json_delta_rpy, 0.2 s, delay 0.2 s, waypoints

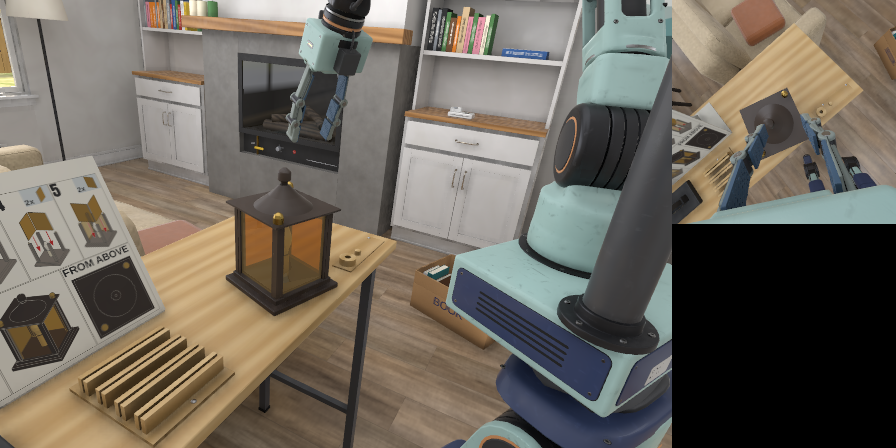R 452 194 1131, 37 3 -93, 6 -100 -1, 60. Base. Camera -228 571 1277, 77 -51 -39, -52 -85 8

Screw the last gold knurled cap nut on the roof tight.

{"arm": {"position": {"x": -49.0, "y": 3.1, "z": 38.8}, "rotation": {"roll": -0.2, "pitch": -8.7, "yaw": 14.0}}, "base": {"forward": 0.2, "left": -0.2, "turn_left": 0.0}}
